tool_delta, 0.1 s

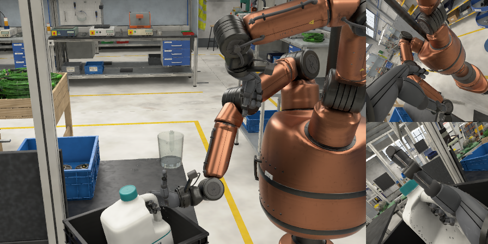R -113 604 998, -57 11 -81, -81 4 58, 16, tips 103 3 28, 17 34 64, 4 30 57, -15 26 48. L 168 304 980, 2 100 1, -47 2 -88, 74, tips 13 4 104, 20 -83 105, 5 -83 105, -8 -34 55. Camera 897, 0 33 94, 100 0 0

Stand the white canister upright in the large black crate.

R495498489499495501502t500500500i500501497m501502499r500502499 L501499499500500500501t500500500i500500501m500500500r500500499
